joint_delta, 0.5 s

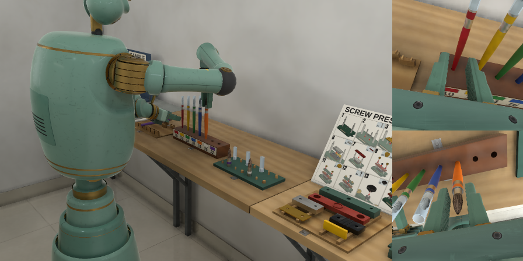R joints 88 18 -75 87 125 -126 -70, 509 -64 200, 0 0 -100, 1 -100 0, 22. L joints 78 28 -118 124 30 -121 -24, 472 106 107, 93 0 -36, 1 -100 0, 24. Torso joints 323. Base. Camera -523 -1304 647, 58 74 -33, 79 -62 1

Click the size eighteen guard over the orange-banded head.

R574500489492585471525500
